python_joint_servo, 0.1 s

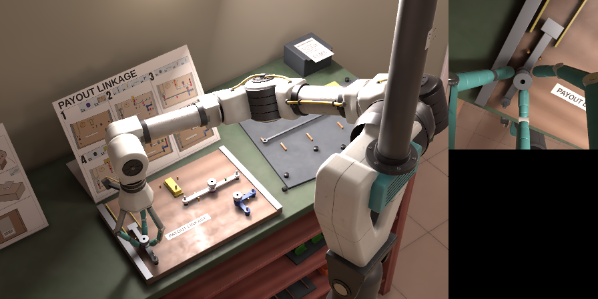R joints 68 1 -79 65 -115 89 -10, 514 156 57, 0 0 -100, -30 -96 0, 29, tips 0 -21 199, 18 11 200, -18 11 199. Torso joints 468. Base. Camera -371 800 1395, 49 -53 -70, -76 -65 -4
arm.servo_j([1.182, 0.014, -1.383, 1.142, -2.005, 1.561, -0.178])
arm.gripper.move(0.029)
arm.move_thumb(0.000, -0.021, 0.199)
arm.move_index(0.018, 0.011, 0.200)
arm.move_middle(-0.018, 0.011, 0.199)
torso.move(0.468)
base.move(0.000, 0.000, 0.000)

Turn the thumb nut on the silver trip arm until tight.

arm.servo_j([1.222, 0.017, -1.449, 1.135, -1.939, 1.520, -0.846])
arm.gripper.move(0.028)
arm.move_thumb(0.000, -0.020, 0.200)
